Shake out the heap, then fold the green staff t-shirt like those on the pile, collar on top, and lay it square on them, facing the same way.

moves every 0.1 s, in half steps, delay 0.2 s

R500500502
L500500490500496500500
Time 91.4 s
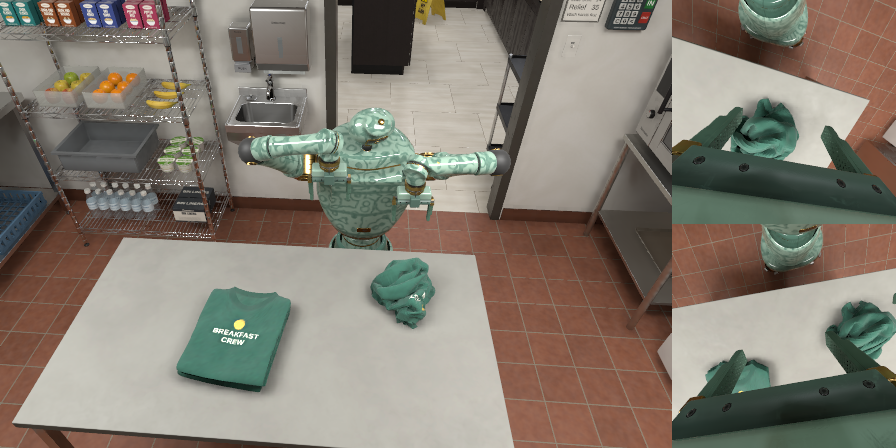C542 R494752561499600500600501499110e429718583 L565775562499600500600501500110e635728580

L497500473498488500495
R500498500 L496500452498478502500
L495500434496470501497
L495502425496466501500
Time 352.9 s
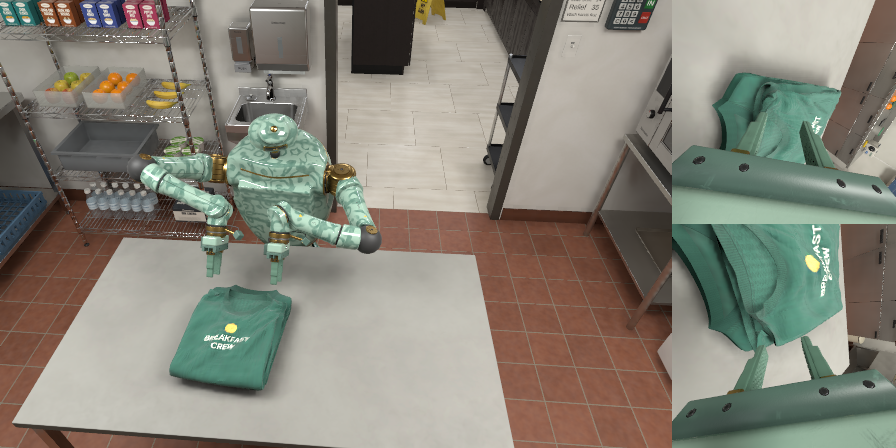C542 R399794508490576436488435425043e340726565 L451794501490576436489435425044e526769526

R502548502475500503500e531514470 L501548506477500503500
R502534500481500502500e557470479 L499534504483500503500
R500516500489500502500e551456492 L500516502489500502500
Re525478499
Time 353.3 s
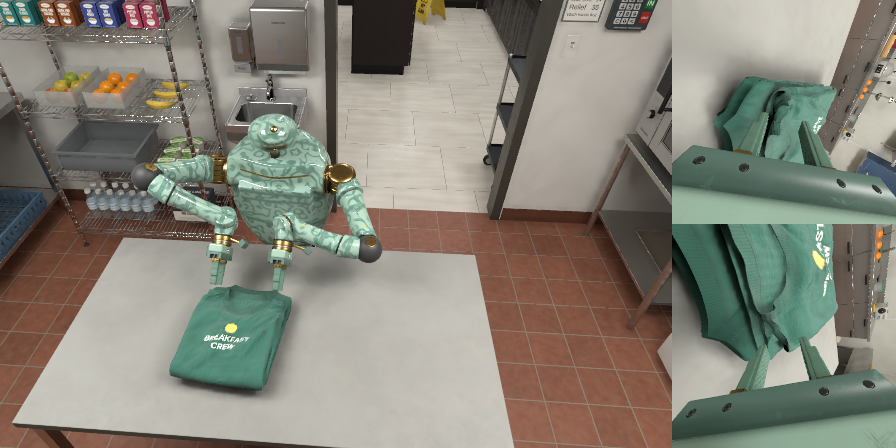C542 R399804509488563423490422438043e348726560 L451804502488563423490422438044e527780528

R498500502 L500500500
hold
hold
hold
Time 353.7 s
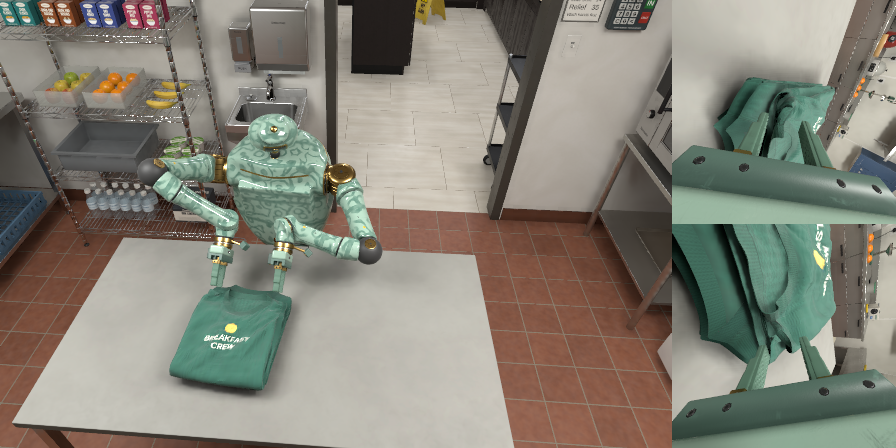C542 R399805509488561422490421439043e351724559 L451805502488561422491421439044e527781528

R500490492 L498498489
R498484481 L497496477
R497490473 L496498471
R496500471 L496502473
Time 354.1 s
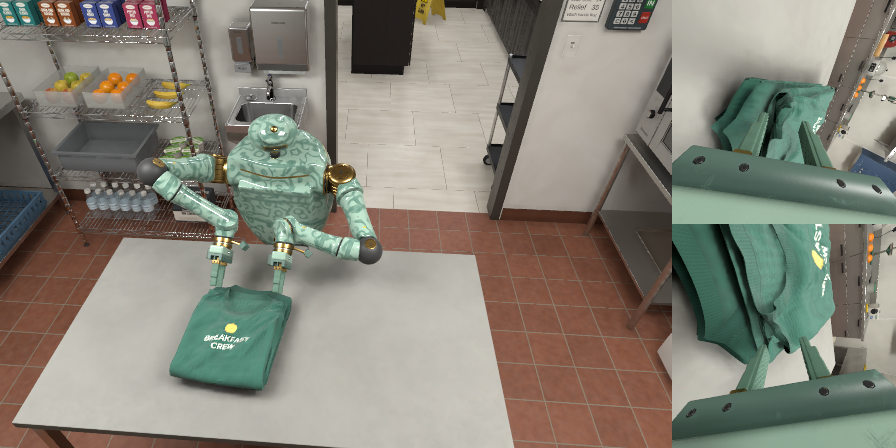C542 R399804507488562422490421439043e351723560 L451805501488562422491421439044e527781528

R496508473 L497506477
R496512479 L498506481
R497510483 L497506483
R497506483 L497506483
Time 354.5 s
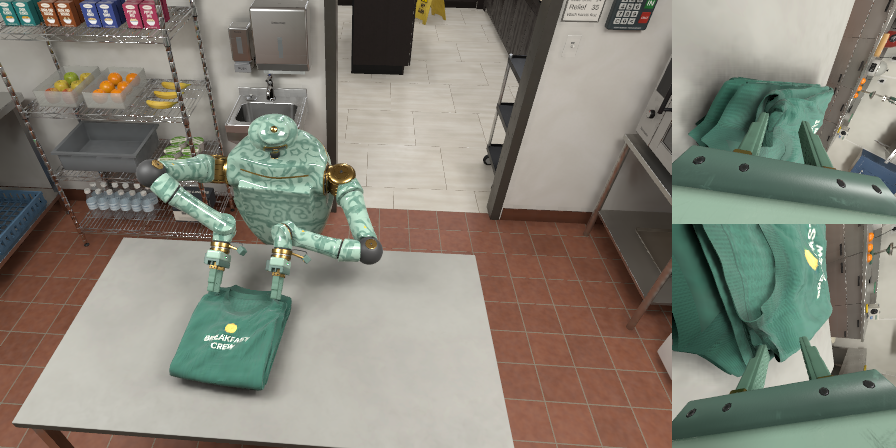C542 R398805501488562422490421439043e350726559 L450806494488562422491421439044e527782528

R498504481 L496502481
R496500479 L496500479
R497498477 L497498477
R497498477e500502498 L496498479
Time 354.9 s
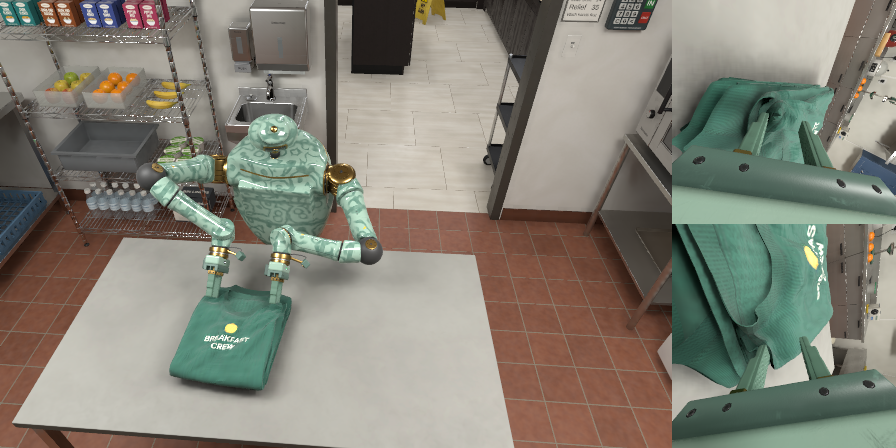C542 R397806497488562422490421439043e349728558 L449807490488562422491421439044e527782528

Re502500498 L497498487
R499498496
hold
hold
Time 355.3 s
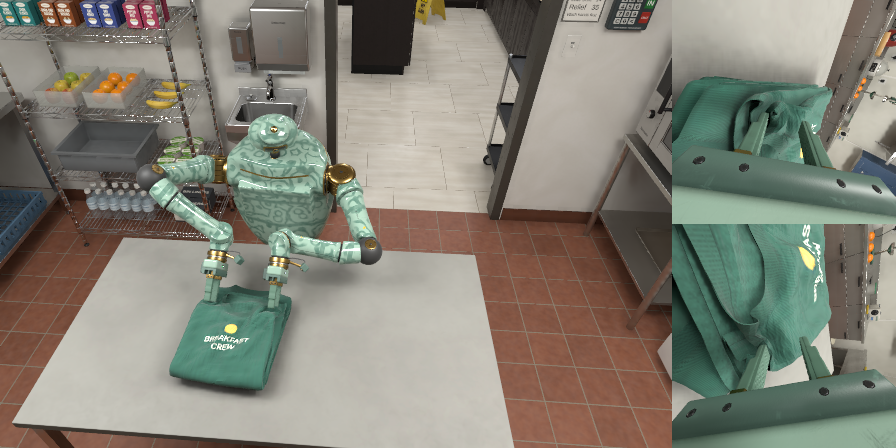C542 R397806493488562422490421439043e350728558 L448807487488562422491421439044e527782528

hold
hold
hold
R500502500
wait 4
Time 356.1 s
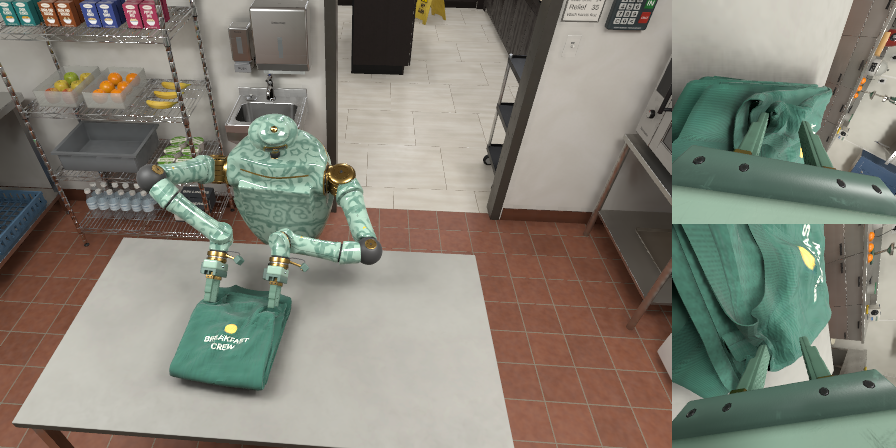C542 R397806493488562422490421439043e350728558 L448807487488562422491421439044e527782528

hold
R500500500506500499500 L500502500506500499500
R500502500515500499497 L500504498513500497497
R500504498521500496500 L500504498521500496497
R500506500527500496500 L500506498527500496500
R498508500532500494500 L500506498529500496500
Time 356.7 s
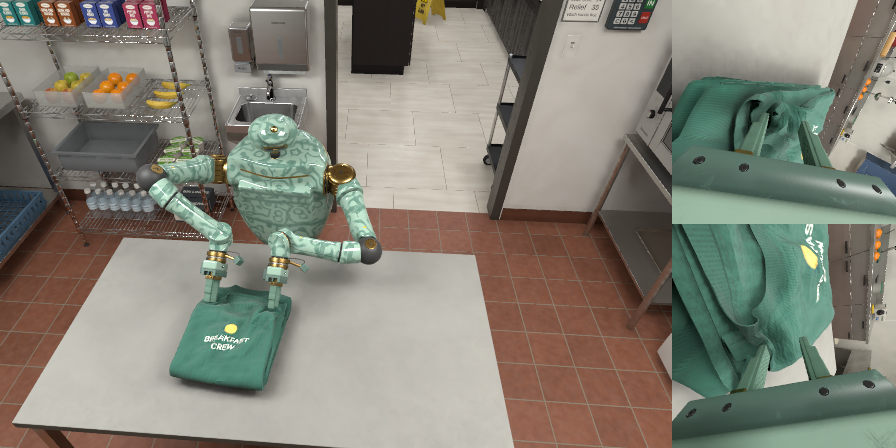C542 R397807493488567427490426434040e349728558 L448807487489567426490425434041e526780527

R500506498532500494500 L500506498529500496500
R500506500532500494500e507498497 L500506500530500494500
R500506500532498494500 L500504500532500494500
R500506500532498494500 L500504500531500496500
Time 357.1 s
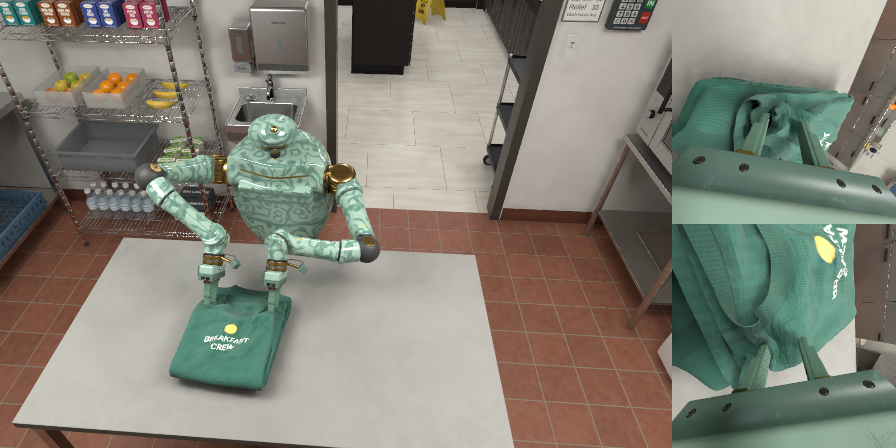C542 R396808493490580441487441421040e348728559 L448809486491580440488440421041e525777526

R500506500532500494497 L500506500529500496500
R502506500532500494500 L500504498530500494500
R502504502532500494500 L500502500529500496500
R500504502526500495500 L500502502523500497500
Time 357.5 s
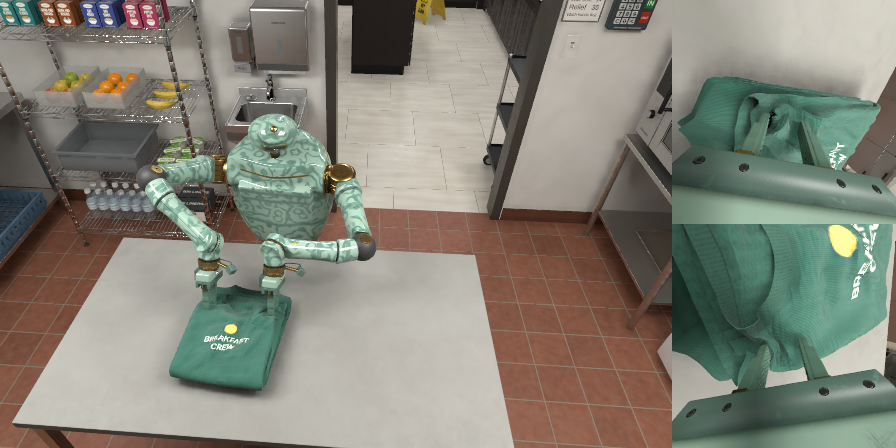C542 R396810492494592462486461409038e350729557 L448810486494591460486459410041e521774525

R500502502517500497500 L500502500517500497500
R500500502511500498500 L500500500
hold
R500500502500500500500
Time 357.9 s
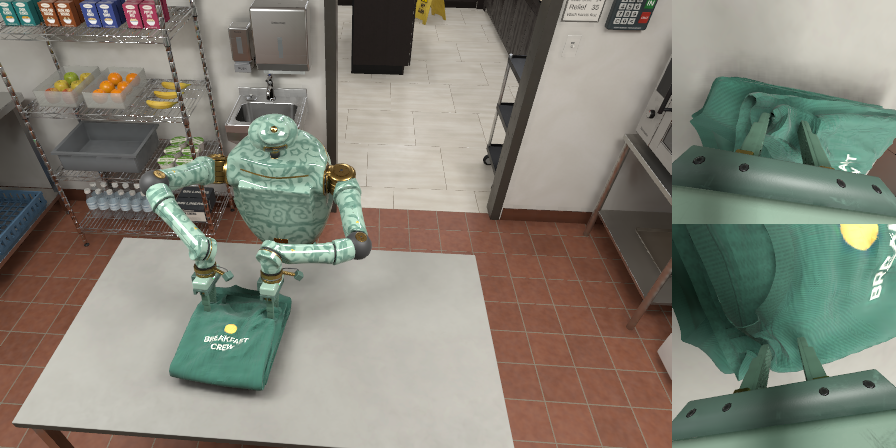C542 R396811492497598480485480403037e353732554 L448811486496597478485477404041e517771524

hold
R500498500
R500498500500500500492 L500498502500498500490
R502500502 L501500504500500500490
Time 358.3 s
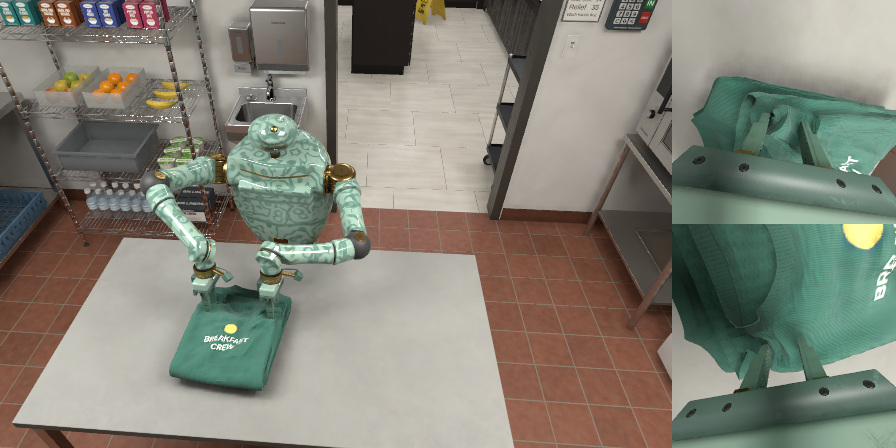C542 R396811492497598481485481403037e352732554 L448811486496597478485477404041e517771524

R501500506502500500493 L501500506500500500490
R502500511500500500500 L502502509498500500500
R502500511496500501495 L502500509494500501490
R500500508489500502500 L502500511487500501500
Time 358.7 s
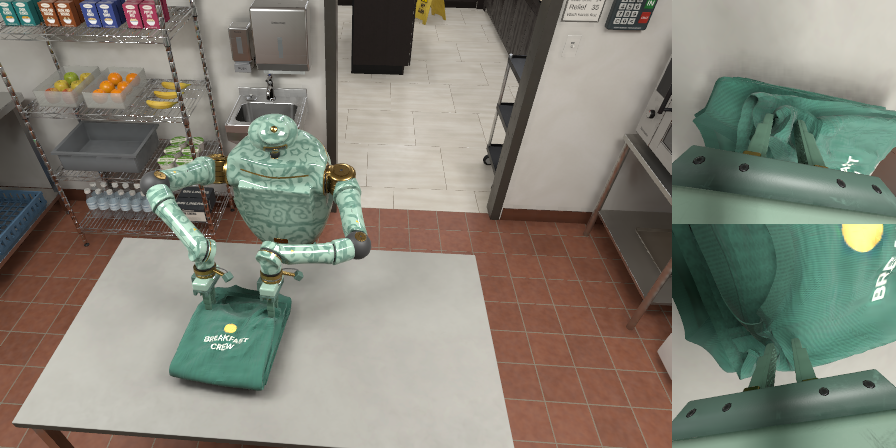C542 R397811493497598482485482403022e353732554 L448811486496597478485477404029e517771524

R500500508483500503493 L502500509483500503490
R500500508481500504500 L502500509483500503490
R502498509479500504495 L500500510483500503495
R502498509481500502495 L500500510485500503495
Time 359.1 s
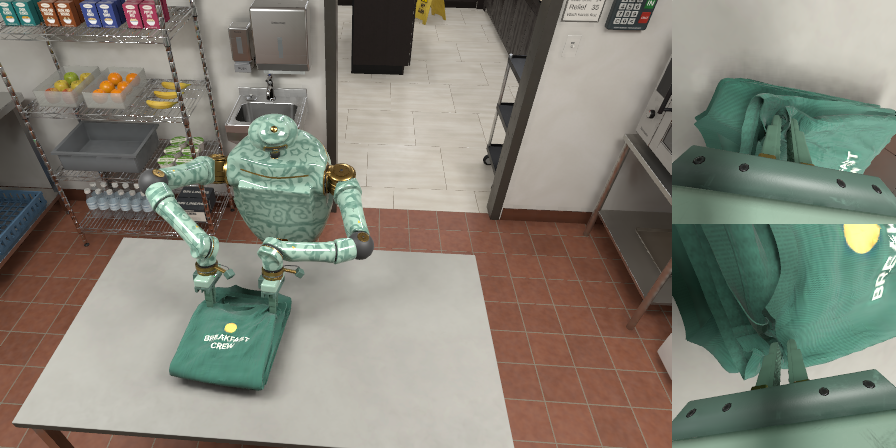C542 R397811494496597475485475404011e351731556 L449811488495595470485470406010e520772524

R502498509485500501500 L500500508487500501500
Re499490506 L501500506492500500500
R501500504
L502500502500500500490
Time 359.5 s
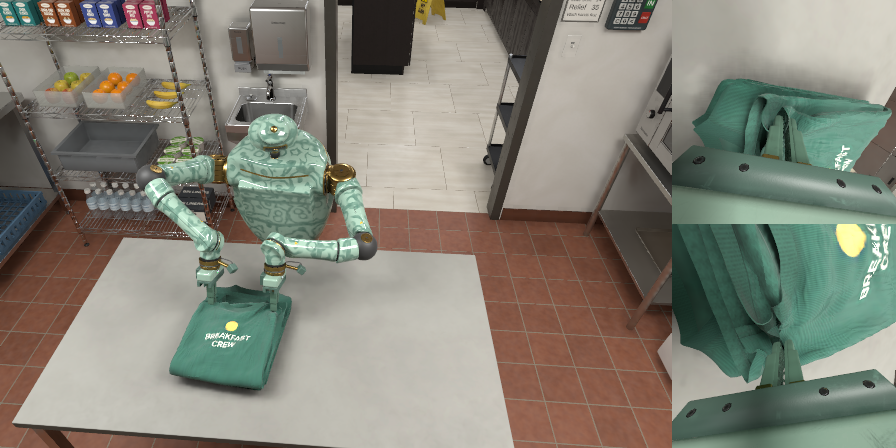C542 R397811496495592462486461409004e349728558 L449811490494591459486458410005e523773525

hold
hold
hold
R503492507489500502500 L503490507492500500500
R503484513481500504500 L505482513485500503500
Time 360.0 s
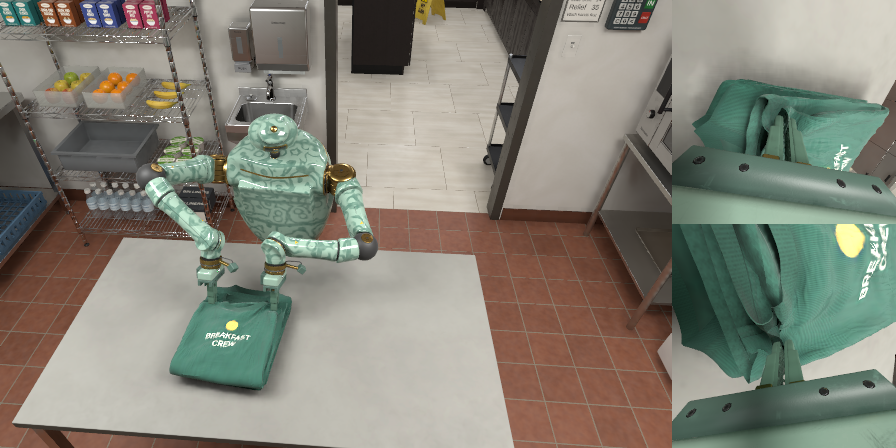C542 R397811496494592462486461409004e349728558 L449811490494591458486458410005e523774525

R504478519477500503500 L507480516481500504500
R506480520477500503500 L507480516483500503500
R504488511 L502488511489500502500
R501494504496500501500
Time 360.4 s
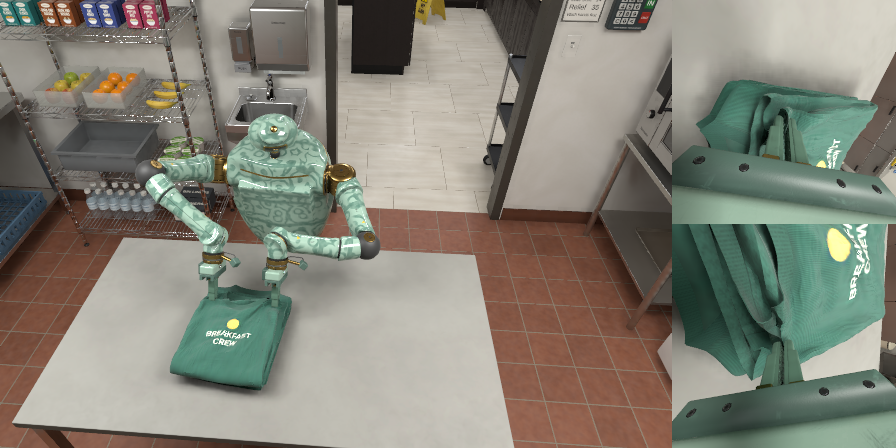C542 R398808499493586450487449415003e349724561 L450808493492586449487448415005e526773526

R500498500
hold
hold
hold
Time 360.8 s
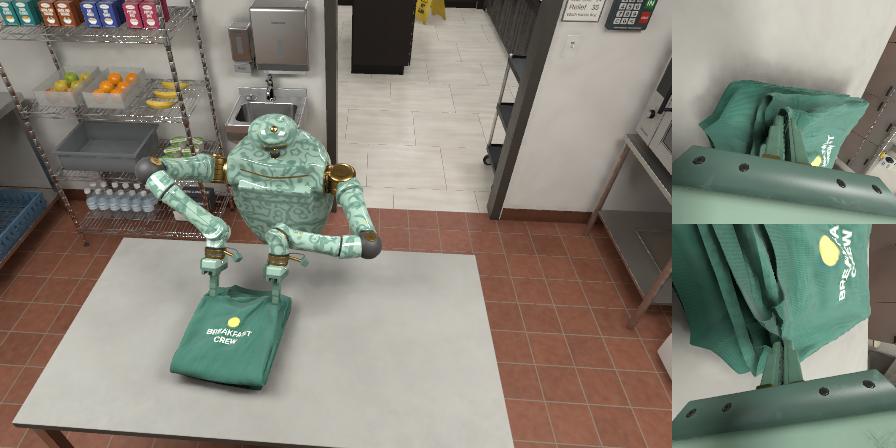C542 R398807500492584446487446417003e349723561 L450807493492584447488446417005e526773526

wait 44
R501498504498500502500 L503498505496500499500e502508500
R502498509494500501500 L504498509494500501500
R503498513489500502500 L508498512489500502500
R503498517487502501500 L507496516487500501500
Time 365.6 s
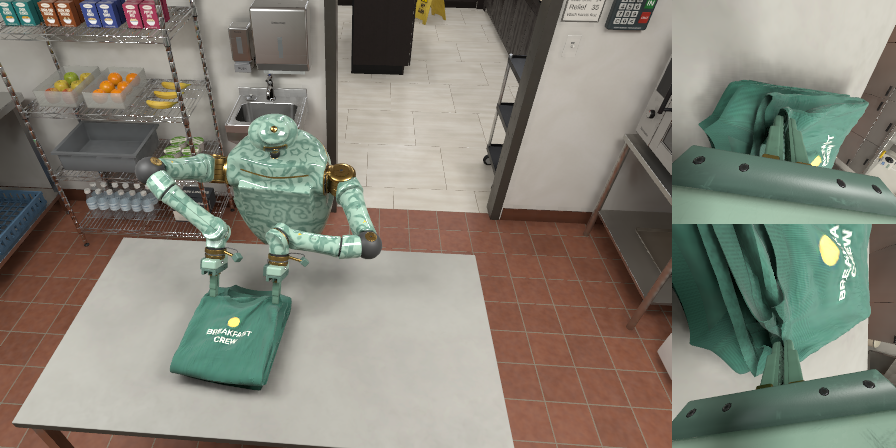C542 R398807500492583445487445418003e349723561 L450807494492583445487445418005e527774526

R504498519487502503500 L508496518485500501500
R507498518485500503500 L508498518485500501500
R507500518485500503500 L509502516485500503500
R505502517485500503500 L507502514487500503500
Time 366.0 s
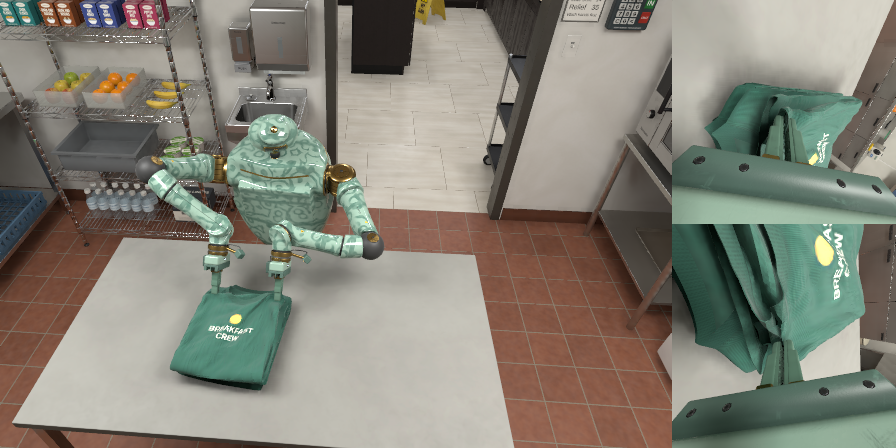C542 R399807503490579439487438422003e349723561 L452807496491579439488438422005e528774527

R503508513489500502500e514498493 L505506513489500502500
R502512511492500500500 L506512511492500500500
R502512509494500501500 L505512507494500501500
R501510506496500501500 L503508505494500501500
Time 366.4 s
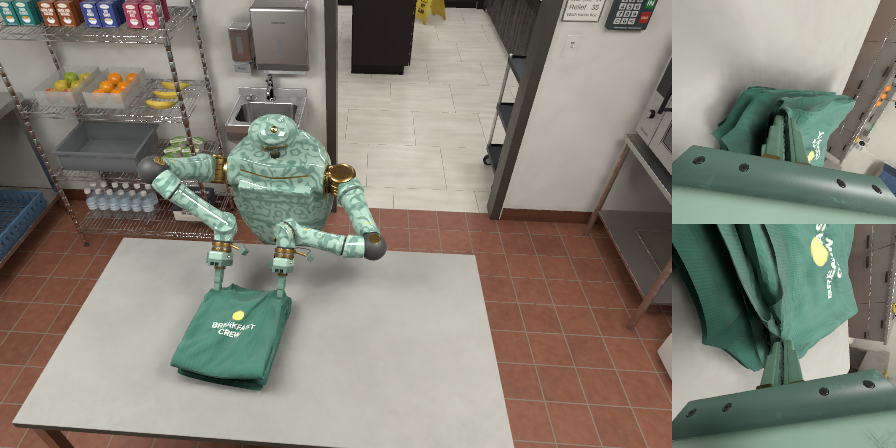C542 R400808506489571431489430429003e352722560 L453808499489572431489430429004e531777528

L501504504
hold
hold
hold
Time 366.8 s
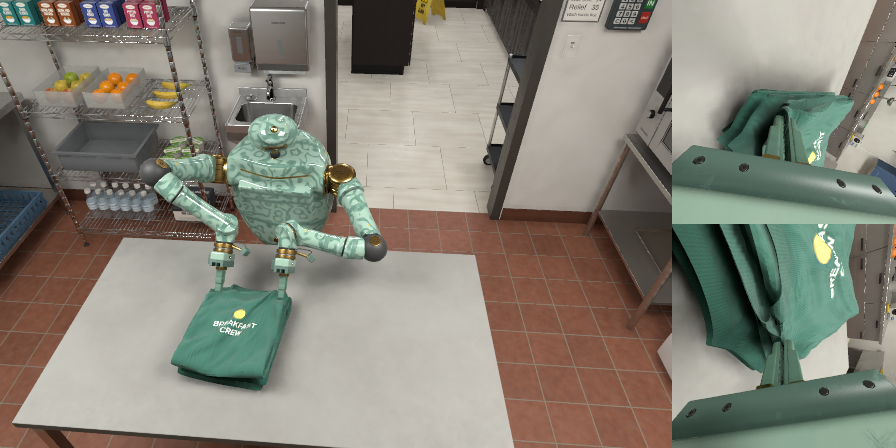C542 R400810507489570429489428431003e353723559 L454810500489569429489428431004e531779529

hold
R500496498500500500513 L498496498500500500511
R499494494500500500527 L499494494500500500526
R500490492 L500490492
R499490496 L499490494
R501494506 L501494506
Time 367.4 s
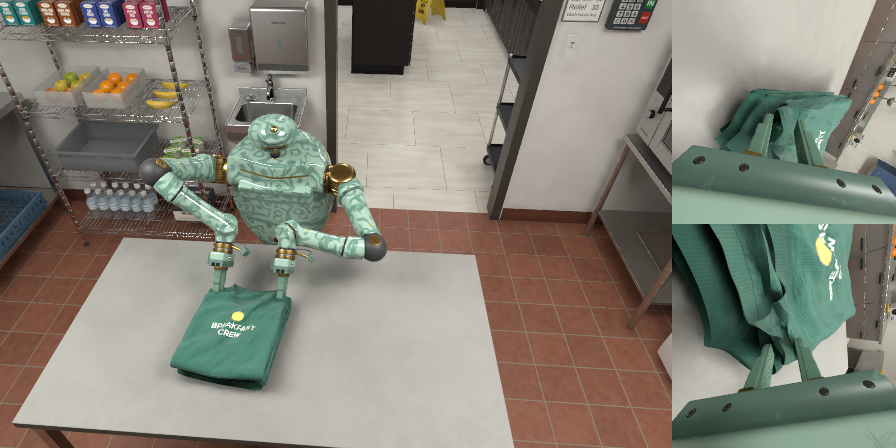C542 R400809506489570429489428431030e353723559 L454809499489570429490428431030e531778529

R502500521 L502500521
R506502532 L506502530
R506502538 L507500534
R507500544 L506498538
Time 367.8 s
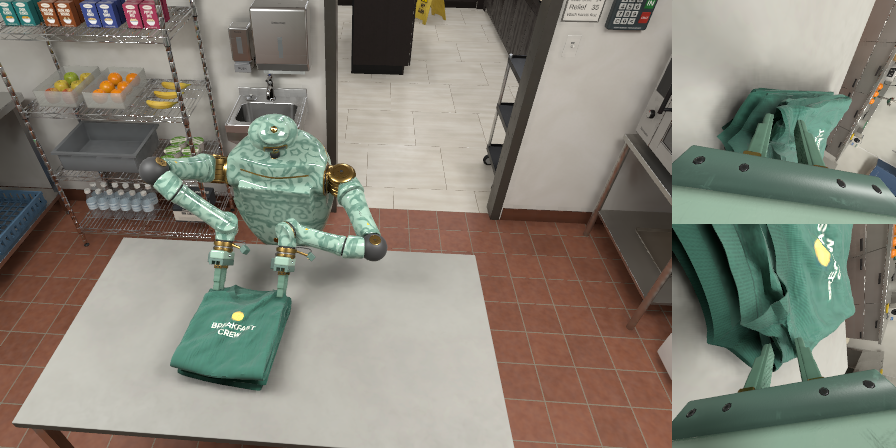C542 R400808509489570429489428431030e353722560 L454809502489570429489428431030e531778528

R507496546500500500504 L504496538502500500504
R506486538504500499500 L503486533506500499500
R506474528513500499506 L502472529511500498506
R503458523521500498500e482466539 L501454523519500496500
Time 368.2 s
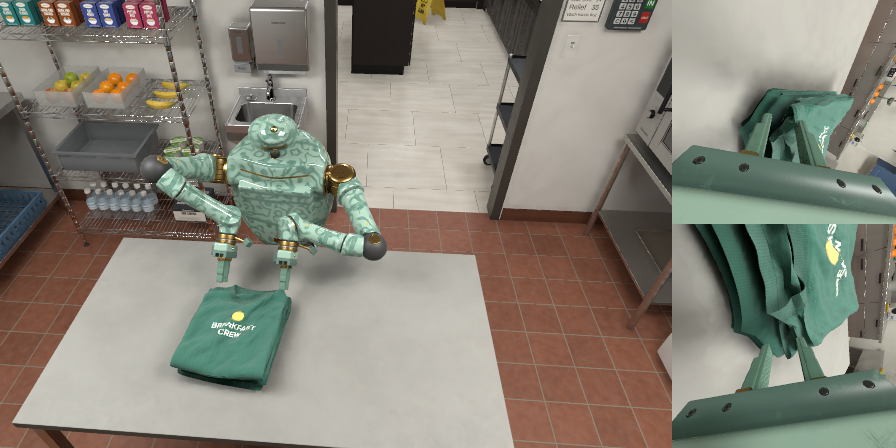C542 R402807518490570430489429431034e354720561 L455807510489571430489429430034e530775528

R502444519527500497505 L501442516528500494504
R500438500530500494500 L496436497532500494500
R497440477532500494503 L492440478531500496504
R494446458532500494500 L490446459531500496500
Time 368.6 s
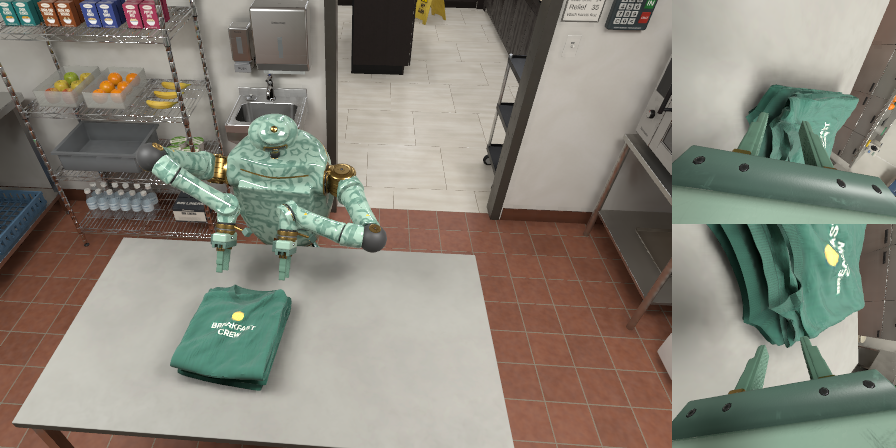C542 R402798521490580441488440421045e350714567 L455798513491580441487441421044e530765526

R494450450530500494505 L490452449529500496505e478474496
R493456443528500494500 L489456445527500496500e471484492
R492462441527498496504 L488462440526500495504
R491468437527498497500 L487468436526498495500
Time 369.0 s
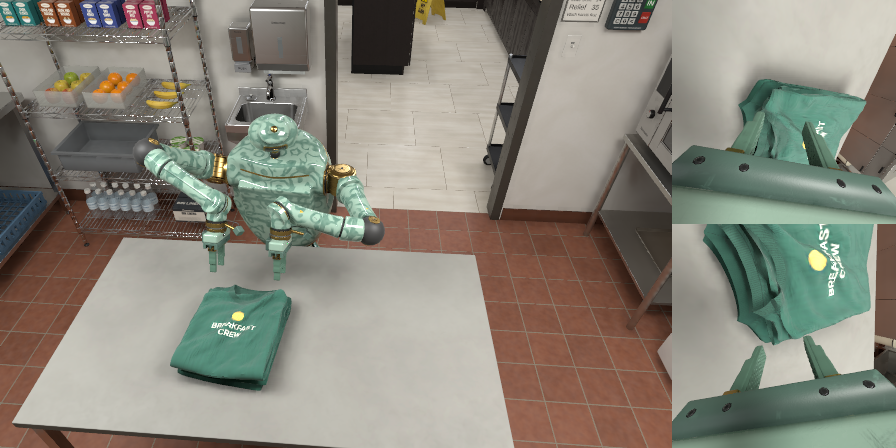C542 R401787512494592460485460410053e347713571 L453787504494592461486461409053e527757526

R491472435525500497500 L489472434523498497500
R493482445519500496500 L491482445517500497500
R496488460511500496500 L494490460511500498500
R498494481504500499500 L496494479504500499500
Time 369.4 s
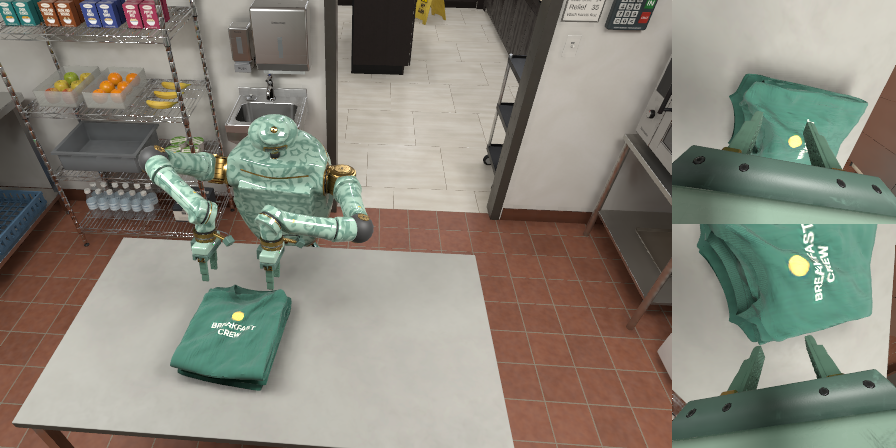C542 R400781499497598479484479403057e353715565 L451780491497598479485479403057e518752524

R499496496500500500503 L499496494500500500503
hold
L502500502
hold
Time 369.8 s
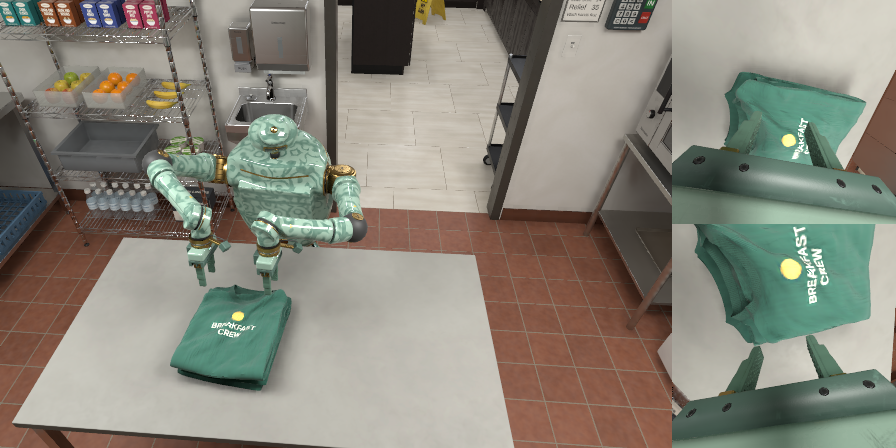C542 R399780495498598483484483403060e356717561 L450779487497599483484483403060e513751523

hold
hold
R505502513496498501497 L499502514496502501497
R510508529491496502495 L500508531491506502495
R517514546485492503500 L498514549485510503500
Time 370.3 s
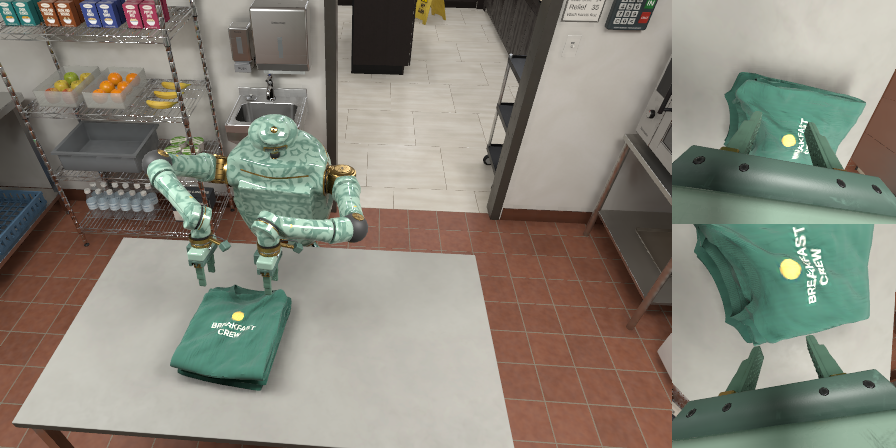C542 R399780495498598482485482403059e355717562 L450780487497598483485482403060e514752523

R523520556479490502497 L496520560481514504497e534532503
R525528556477490501500 L495530562480518506500
R526534552477490501496 L494536558478518508496
R526540544477490501500 L494540550478518508500
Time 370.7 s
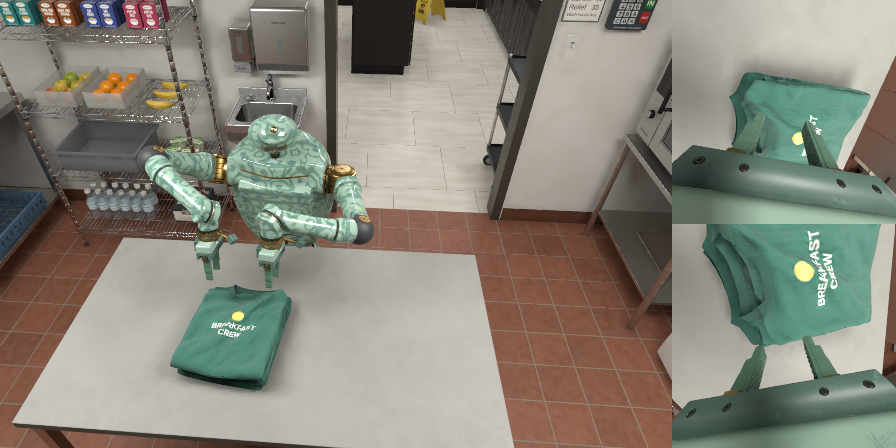C542 R403784504498595470491470405052e350715567 L449783497492595471477470407052e521758524

R523544535477490501497 L491542543478518506496
R523550527477488501500 L491550535480518506500
R524554521477488501496 L488556528482518508497
R523562517480490500500 L489562522482518508500e512594521
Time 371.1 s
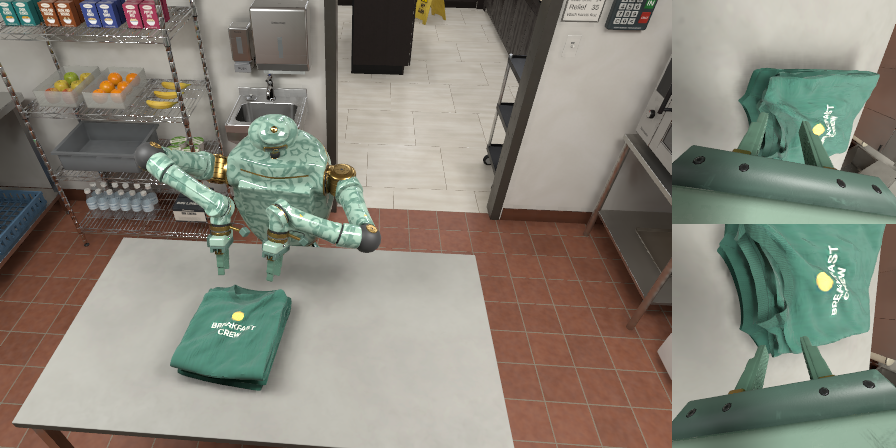C542 R408791512499590456497456410045e349714568 L448791506484590459469456416044e525765525

R522564513482490498500 L488562518482518508500
R517554508484492499500 L489552512486514507500
R512538502488494500500 L492538507491510506500
R506518501494496499500 L495520503
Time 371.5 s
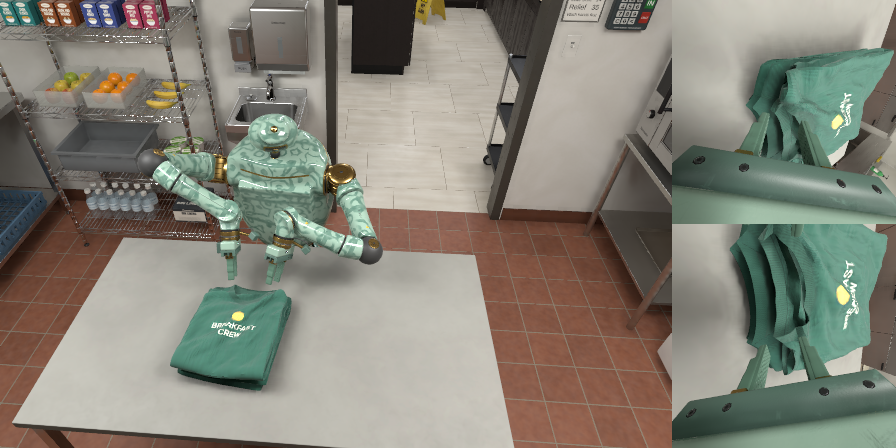C542 R413806516504581442505442419041e353720561 L445805511472581449461442429041e528787530

hold
L500500502498500500500
hold
L502498500500500500500
